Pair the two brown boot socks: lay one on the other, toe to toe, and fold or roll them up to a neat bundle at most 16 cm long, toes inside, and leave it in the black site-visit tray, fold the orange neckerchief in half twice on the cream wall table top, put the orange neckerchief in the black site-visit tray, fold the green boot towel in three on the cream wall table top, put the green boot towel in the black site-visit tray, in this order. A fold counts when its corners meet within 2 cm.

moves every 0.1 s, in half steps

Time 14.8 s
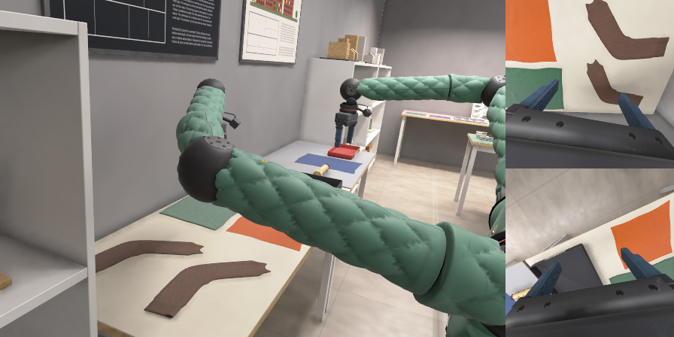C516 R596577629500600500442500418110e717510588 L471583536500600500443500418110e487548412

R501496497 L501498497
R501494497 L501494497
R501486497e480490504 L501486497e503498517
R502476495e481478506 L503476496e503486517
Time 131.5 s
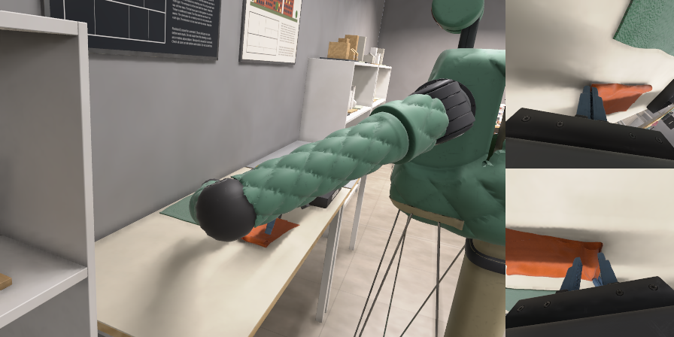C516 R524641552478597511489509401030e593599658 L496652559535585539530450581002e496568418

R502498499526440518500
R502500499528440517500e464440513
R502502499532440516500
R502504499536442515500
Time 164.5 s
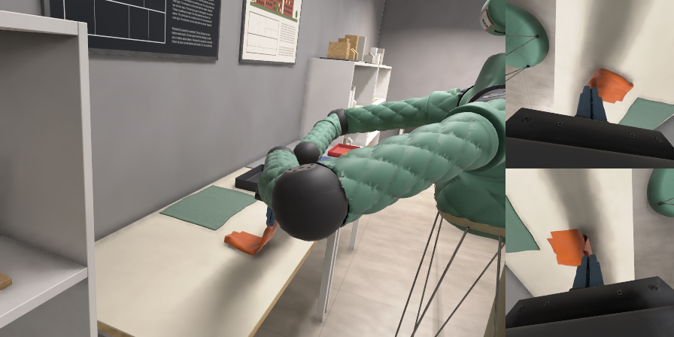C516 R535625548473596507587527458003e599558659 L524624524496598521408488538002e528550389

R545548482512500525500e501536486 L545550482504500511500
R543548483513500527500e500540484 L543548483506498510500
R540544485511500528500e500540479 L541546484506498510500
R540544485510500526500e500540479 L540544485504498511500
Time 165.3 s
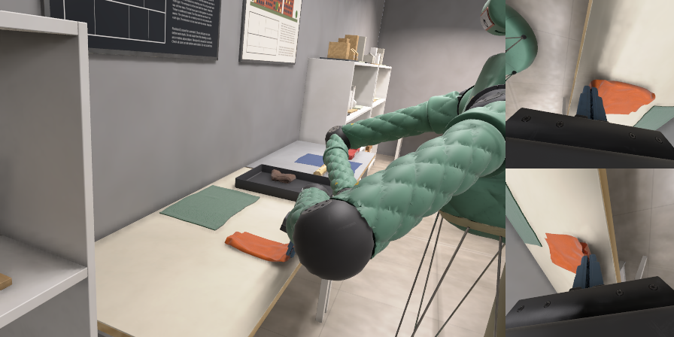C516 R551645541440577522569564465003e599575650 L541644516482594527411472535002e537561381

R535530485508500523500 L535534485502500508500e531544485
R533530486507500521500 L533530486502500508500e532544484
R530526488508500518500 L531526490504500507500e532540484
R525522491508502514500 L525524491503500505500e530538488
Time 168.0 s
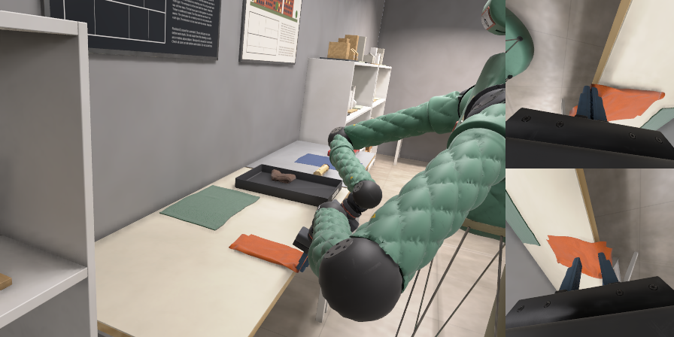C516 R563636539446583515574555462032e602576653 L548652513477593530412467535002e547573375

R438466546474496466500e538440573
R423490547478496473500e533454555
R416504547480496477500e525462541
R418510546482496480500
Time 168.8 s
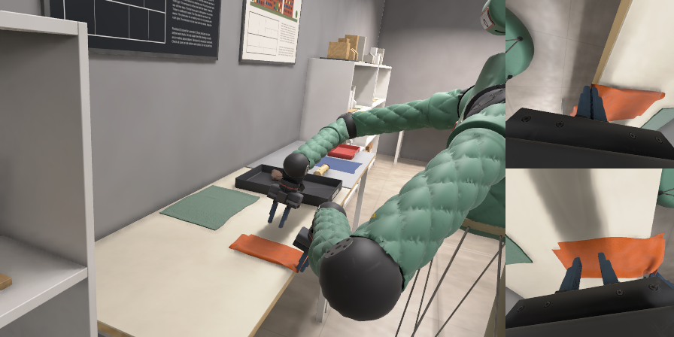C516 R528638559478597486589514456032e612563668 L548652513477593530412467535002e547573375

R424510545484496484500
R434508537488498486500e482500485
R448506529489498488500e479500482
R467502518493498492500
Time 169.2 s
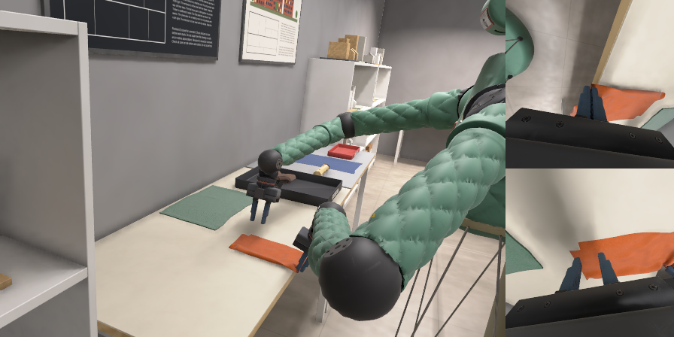C516 R514641567489597477590500457032e609562667 L548653513477593530412467535002e547573375

R489498509
R499496503
hold
hold
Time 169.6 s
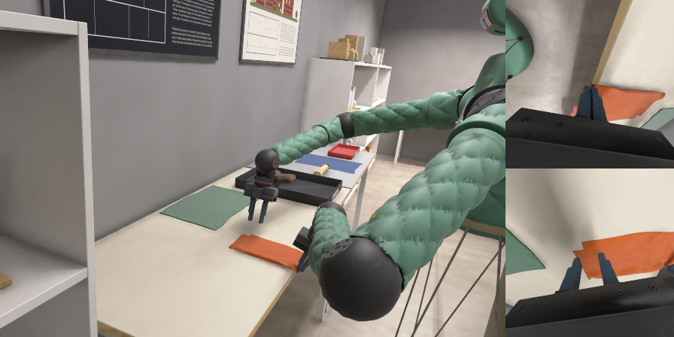C516 R513640567489597477590500457032e609562666 L548652513477593530412467535002e547573375

R501518497500500500468
R498538492
R500546491
R499540494
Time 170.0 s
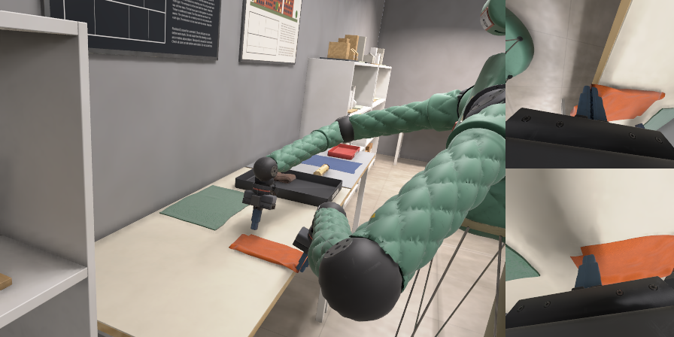C516 R512649566489597476590500457000e608566664 L548652513477593530412467535002e547573375

R501532497
R502524499
R503514501
R503508501
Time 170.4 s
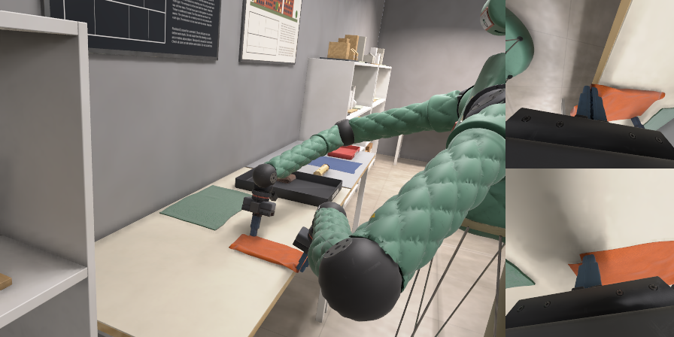C516 R512654565489597476590500457000e608569662 L548652513477593530412467535002e547573375

hold
hold
R497500504
R493500504
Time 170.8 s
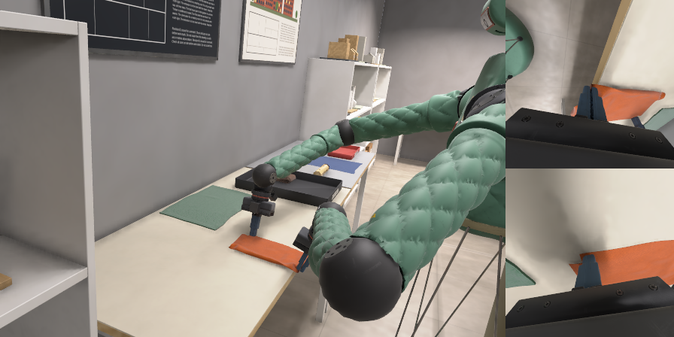C516 R511654566489597476590500457000e608569662 L548652513477593530412467535002e547573375

R487500505
R482500505
R480500502
R481500499
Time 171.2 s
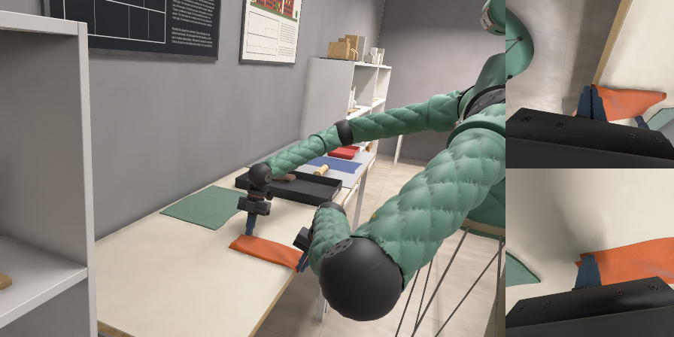C516 R507654566489597476590500457000e606569661 L548652513477593530412467535002e547573375

R483500498e480500481
R485500497
R488500495
R493500495
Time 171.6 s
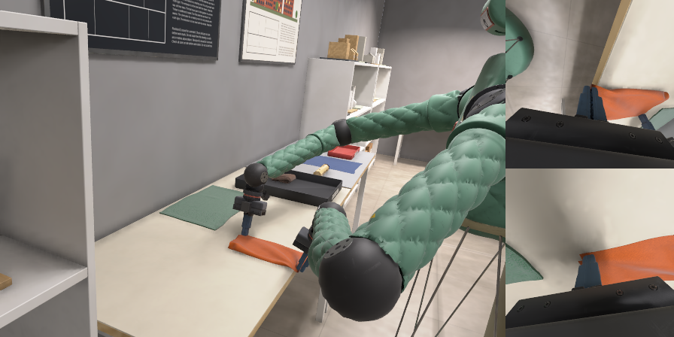C516 R504654565489597477590500457000e603569658 L548652513477593530412467535002e547573375

hold
hold
hold
R503480501
R506460499
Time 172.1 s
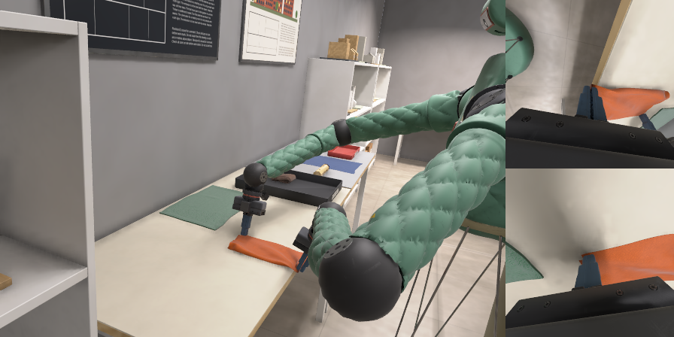C516 R504652565489597477590500457000e603568658 L548652513477593530412467535002e547573375

R525448488
R550446474
R574456464e508486514
R585468455499500498500e510492513
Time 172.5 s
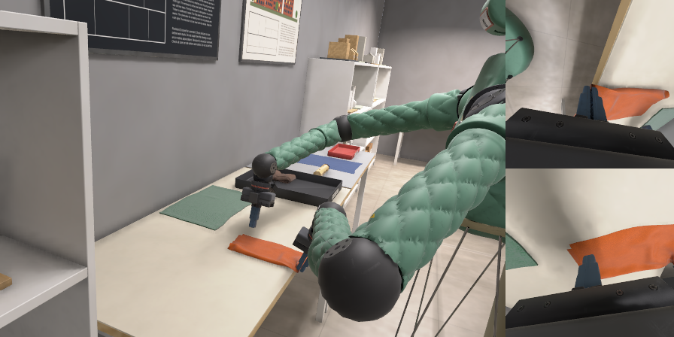C516 R513642560489597477590500457000e605564662 L548652513477593530412467535002e547573375

R591478454e512502509
R591482454e513510507
R590492452e511514503
R592502451e509520500
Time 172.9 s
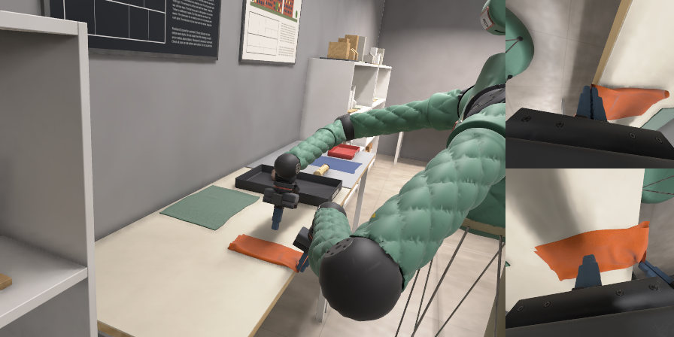C516 R532639549489597476590500457000e609565665 L548652513477593530412467535002e547573375

R588506456e507522496
R582508459e506524494
R566508466e503520494
R548506475
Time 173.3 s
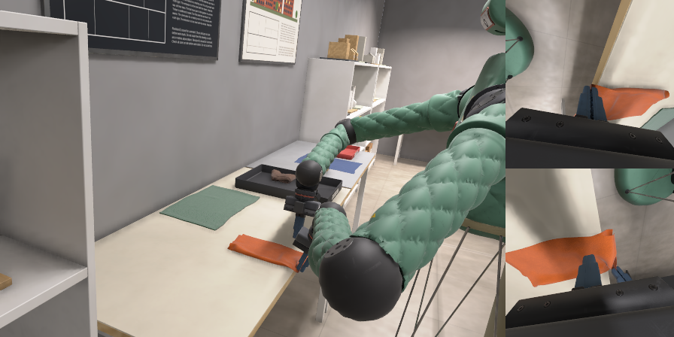C516 R548641540489597476590499457000e610569664 L548652513477593530412467535002e547573375

R527502487
hold
R503498501
hold
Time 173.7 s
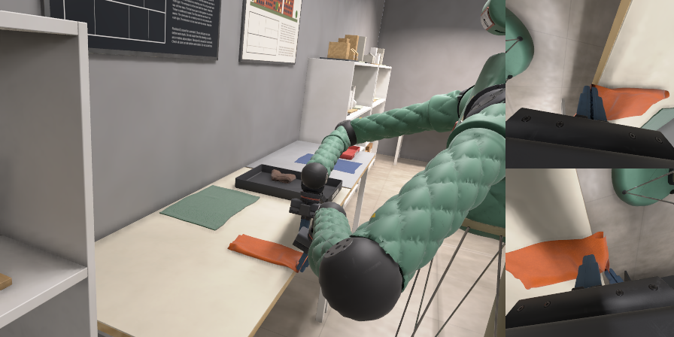C516 R551642539490597476590499457000e611570664 L548652513477593530412467535002e547573375

R501500502
R496514497
R491528496
R491536496
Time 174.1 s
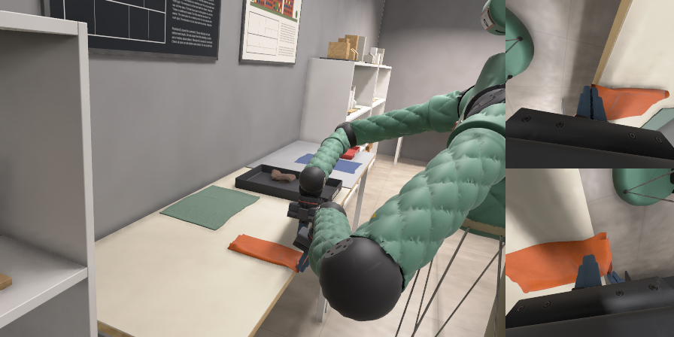C516 R550646538490597476590499457000e610572663 L548652513477593530412467535002e547573375

R495536496
R499532498
R501520502
R504512503
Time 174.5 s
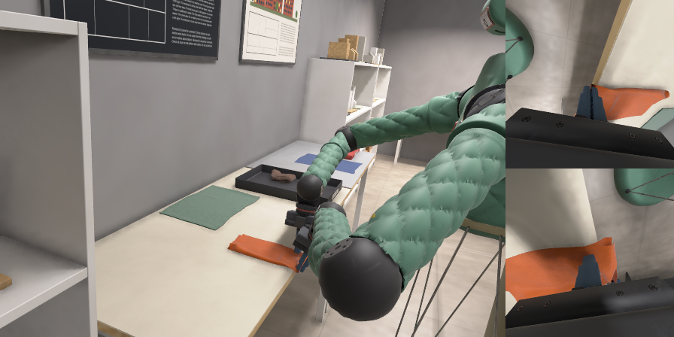C516 R549652538490597476590499457000e611576661 L548652513477593530412467535002e547573375

R503508501
hold
hold
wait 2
R502500503
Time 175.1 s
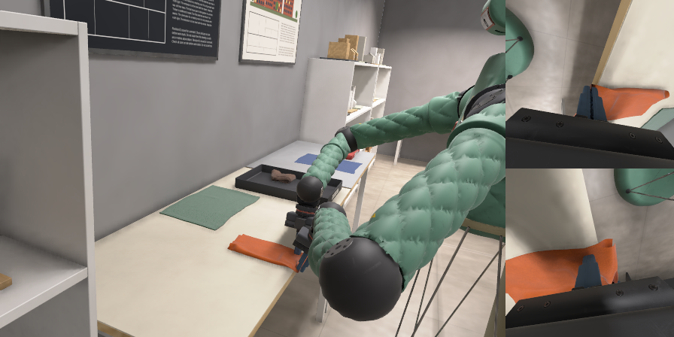C516 R549653538490597476590499457000e611576661 L548652513477593530412467535002e547573375

R502500508
R501500513
R500500516
R499500519
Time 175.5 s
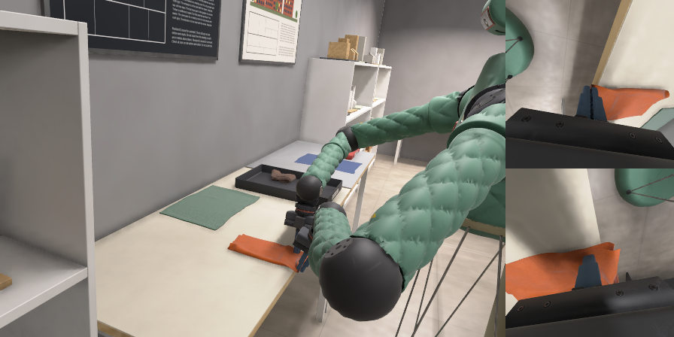C516 R549653540490597476590499457000e612576662 L548652513477593530412467535002e547573375

R498500517
R499500514
R500500509
hold
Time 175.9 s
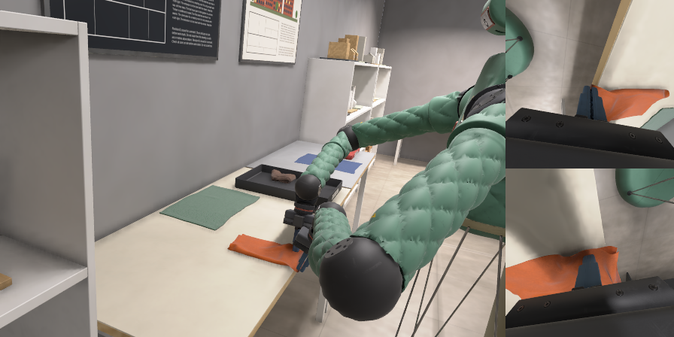C516 R548653542490597476590499457000e613575664 L548652513477593530412467535002e547573375

hold
R501500506
R501500511e499494503
R501500511e499494503
R502498508e498498501
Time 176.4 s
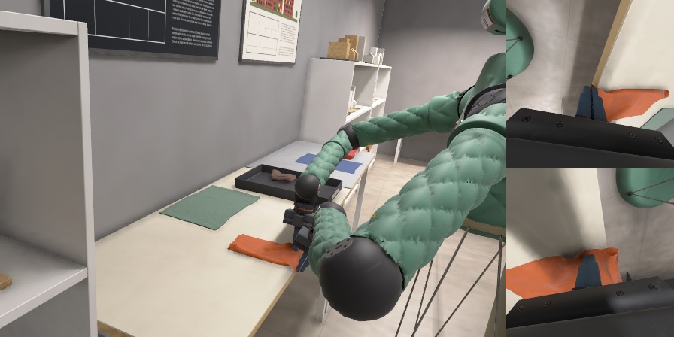C516 R548653544490596476590499457000e614574664 L548652513477592530412467535002e547573375

R503496505e497498499
R503490501
R505474493
R510462485
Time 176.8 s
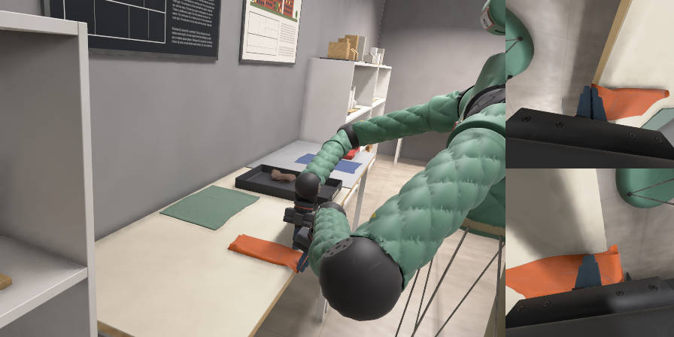C516 R548651543490597476590499457000e613573665 L548652513477593530412467535002e547573375

R517456481
R524458477
R517474486
hold
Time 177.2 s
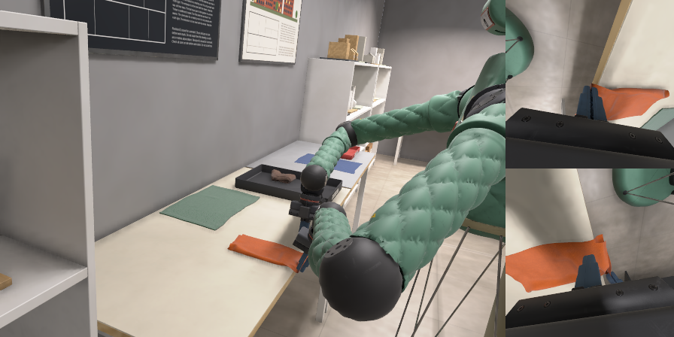C516 R551644539490597476590499457000e612571664 L548652512477593530412467535002e547573375

hold
hold
hold
R511496496506502510540
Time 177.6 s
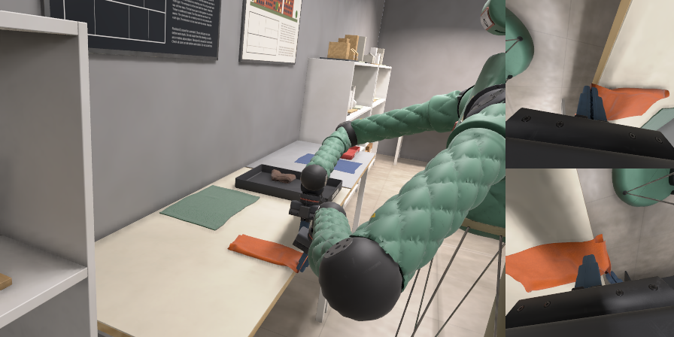C516 R551644540490597476590499457000e612571664 L548652513477593530412467535002e547573375

R520494491513502523500
R531494485520502532500
R537494484525504541500
R536496482528506546500e476526465
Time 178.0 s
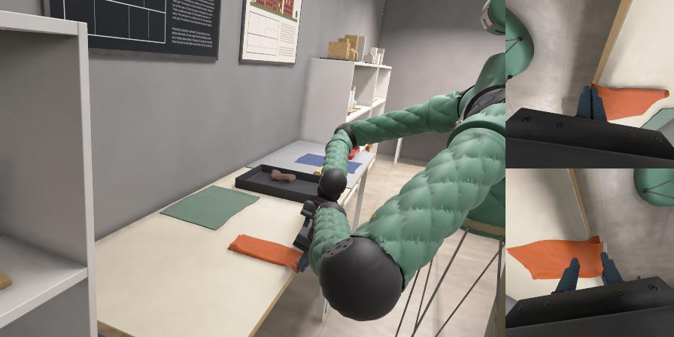C516 R557643537468594490587525457040e610574661 L548652512477593530412467535002e547573375

R534498483529506548500e470530455
R529502486529506548500e469534449
R522508490529504548500e472538445
R512518493529504548500e472538442
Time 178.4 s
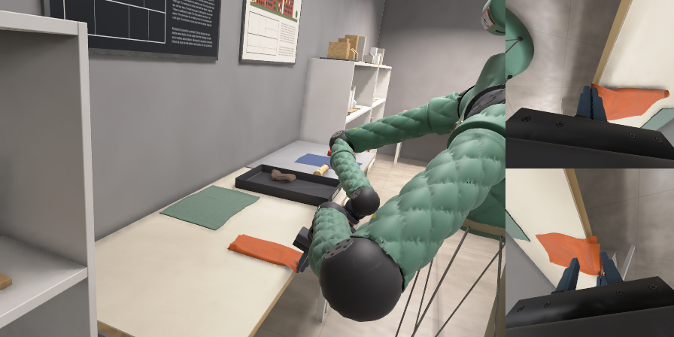C516 R562644534437577511570562463040e604581651 L548652512477593530412467535002e547573375

R505524497529504548500e470534439
R502528499528504546500e472532438
R497528499526504543500e491546448
R497522499521504534500e515558466
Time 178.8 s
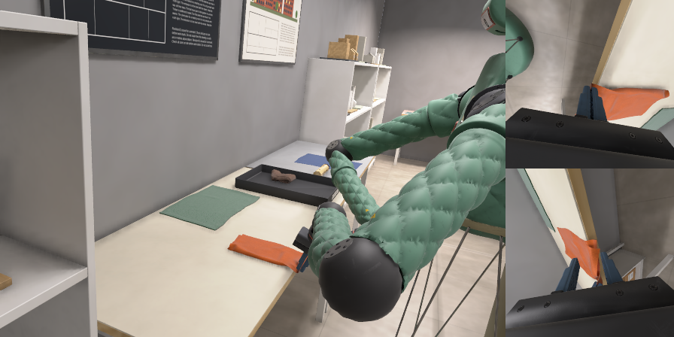C516 R562650533417549526544587477040e599589639 L548652513477593530412467535002e547573375

R501514502515502523500e527552483
R503506501508500514500e519530494
hold
hold
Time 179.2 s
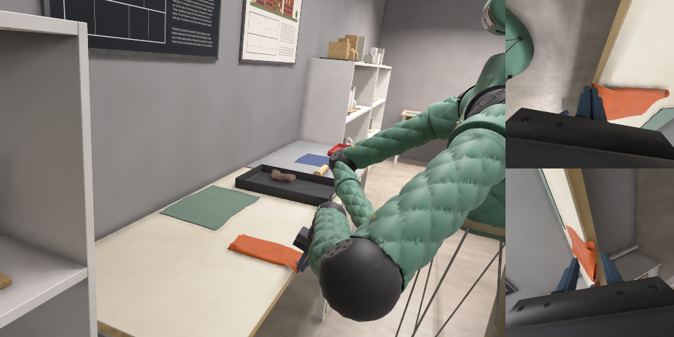C516 R562652533412537530533593483040e603597637 L548652513477593530412467535002e547573375

hold
R490502503500502500500e516516505
R480508504e533528509
R476510511499502498500e524516510
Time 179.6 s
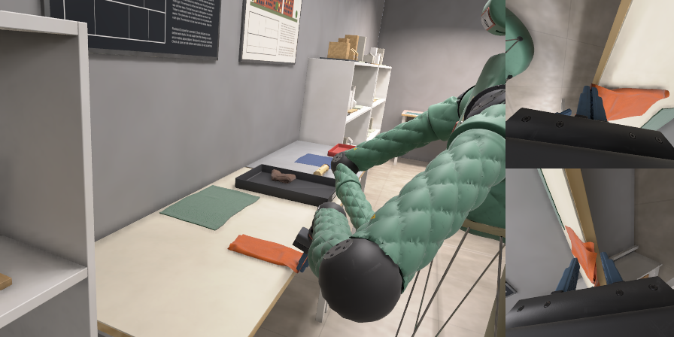C516 R559653533412537530533593483040e607600637 L548652512477593530412467535002e547573375

R474508515
R478506510
R483502507
R493492504
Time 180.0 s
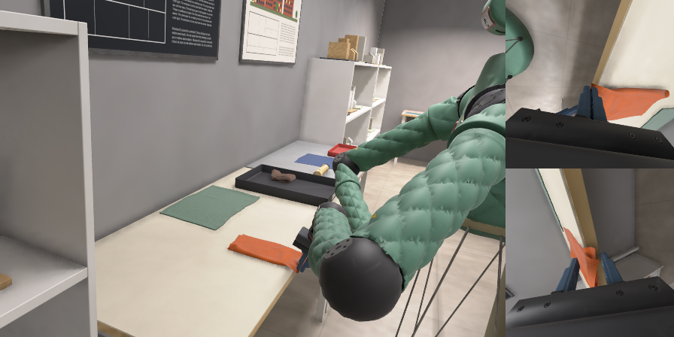C516 R554655536413538531534592482040e608600639 L548652513477593530412467535002e547573375

R501484502
R507480501
R507480501
R503480501
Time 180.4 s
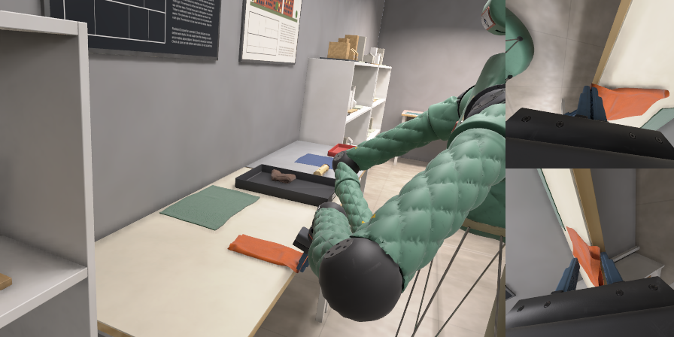C516 R554652536413538531534592482040e607599640 L548652513477593530412467535002e547573375

R500482500
R498486501
R497490504
hold
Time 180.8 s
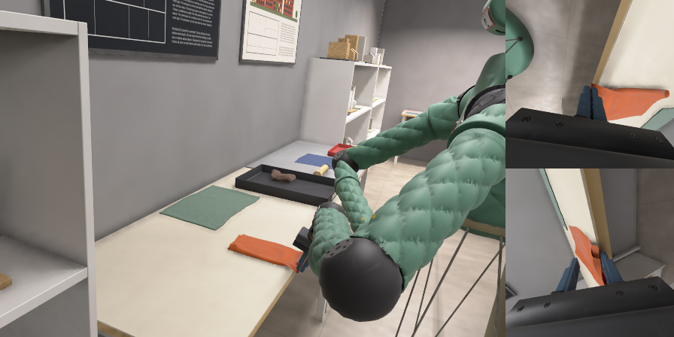C516 R554649536413538531534592482040e607598640 L548652513477593530412467535002e547573375

hold
hold
R501500502501500502460
Re492494498
R500502500500500500500
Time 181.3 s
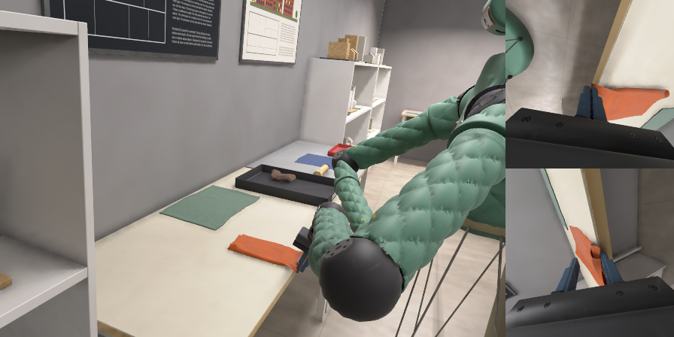C516 R553650536412537531533593483034e606597640 L548652513477593530412467535002e547573375

R498504501
R501504502
hold
R503498501
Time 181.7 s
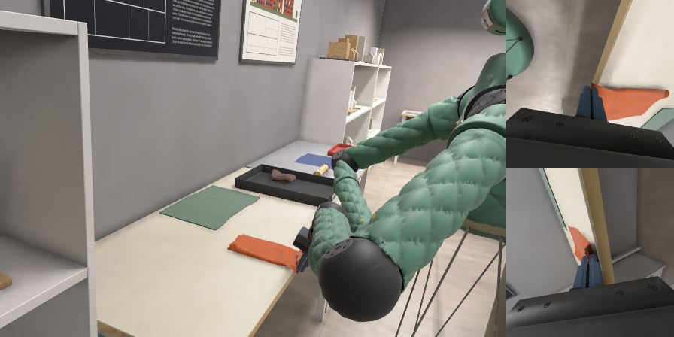C516 R553651536413537531534593483002e606597640 L548652513477593530412467535002e547573375

hold
hold
R501484502494498490500 L497482504499500498500e501504502
R499468503490498478500 L493464504498500497500e504504503
R497450506486498467500 L488446507496502493500e493492504
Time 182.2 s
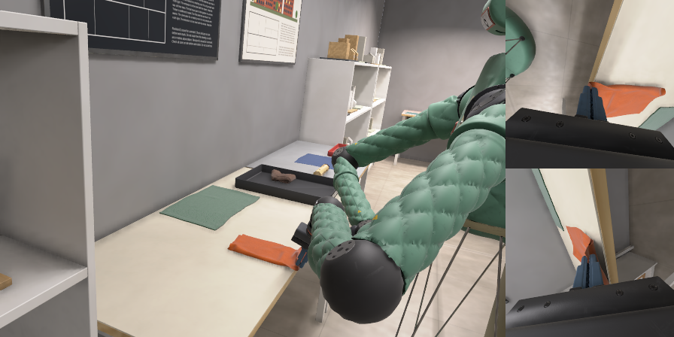C516 R553646536417548528544587479002e607595643 L547648513479593529412469535002e547574375

R497440506481496458500 L484432509495502491500e482478508
R497432506479496454500 L485424511494502490500e475470512
R496426505478496457500 L489420509494502490500e475468512
R497422504478498457500 L490418506494502490500e475468512
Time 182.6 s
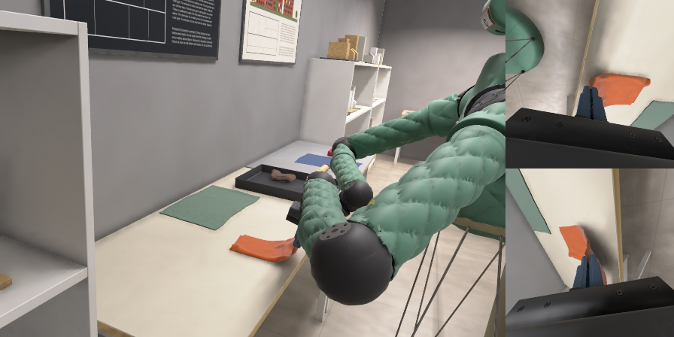C516 R551632538437576516569564468002e608586651 L543632515486596525410477538002e543568376

R499418503480498456500 L491418505494502490500e475468512
R500420504481498458500 L493418504493500488500e476468514
R500418504483500461500 L496416505495500487500e477470517
R501418502484500463500 L496416505496500489500e478470514
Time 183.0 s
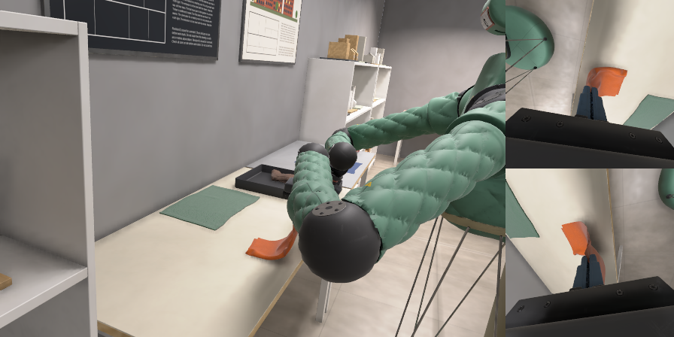C516 R551615538462593504585536462002e606577656 L541614516495598521409487539002e538561378

R501416502485500465500 L497416504494500490500e477472515
R501416502487500468500 L497414504494500490500e477470515
R501418502487500473500 L499416503495500491500
R501418502489500476500 L501416502495500491500
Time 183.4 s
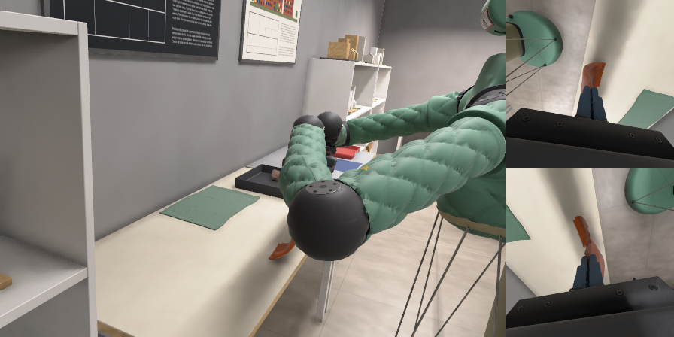C516 R550597539484598494590512459002e603570657 L541596516502598518408495539002e534554381

R503418501491500480500 L501418502495500491500
R504436500494500485500 L501434502496500493500
R503452501496500489500e486462503 L501450502497500495500
R504474503498500492500e492468507 L503474501
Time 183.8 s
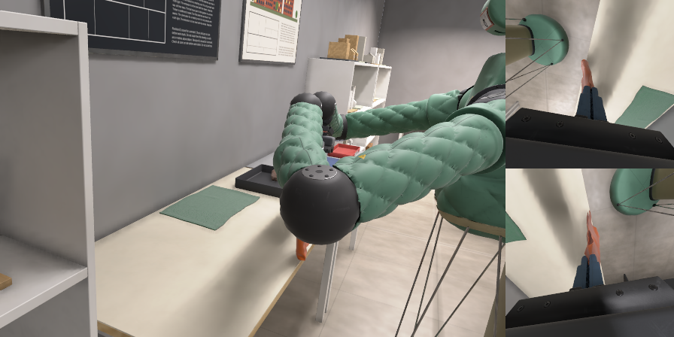C516 R550585539494599490591501459002e599563657 L540584516507599515408500539002e531549384

Re497486504
hold
hold
hold
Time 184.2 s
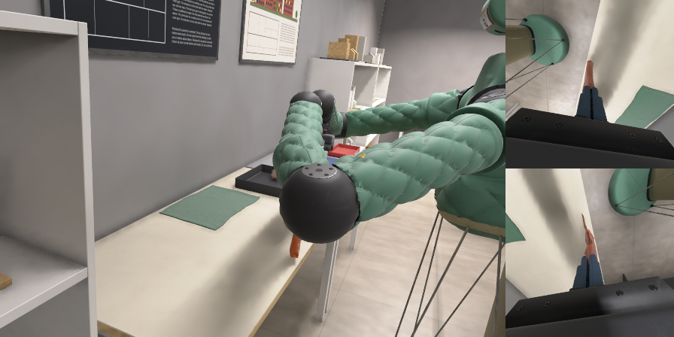C516 R550584539495599489591500459002e599561657 L540583516507599515408500539002e531549384

hold
hold
hold
hold
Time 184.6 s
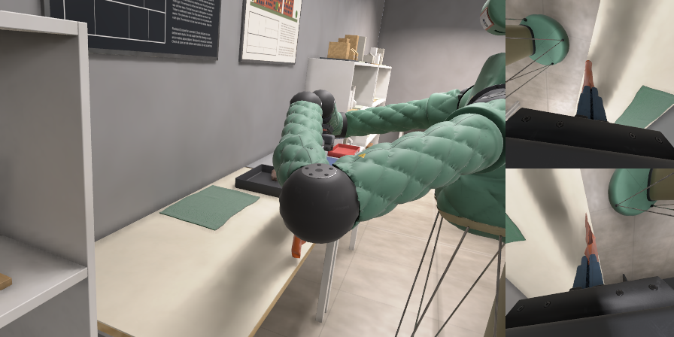C516 R550584539495599489591500459002e599561657 L540584516507599515408500539002e531549384

hold
hold
hold
hold
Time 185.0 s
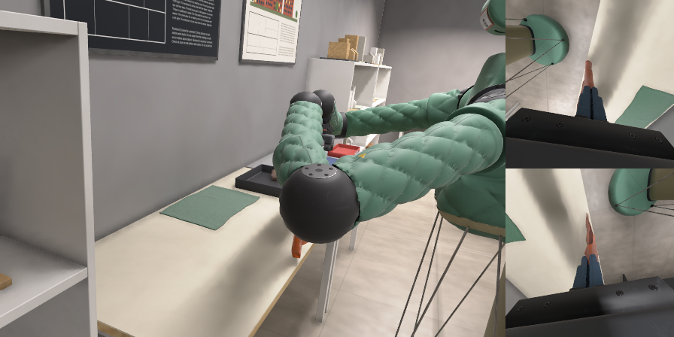C516 R550584539495599489591500459002e599561657 L540584516507599515408500539002e531549384

hold
hold
hold
hold
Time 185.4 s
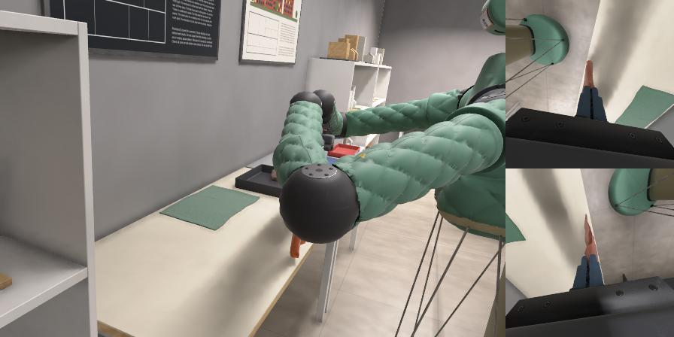C516 R550584539495599489591500459002e599561657 L540584516507599515408500539002e531549384

hold
hold
hold
hold
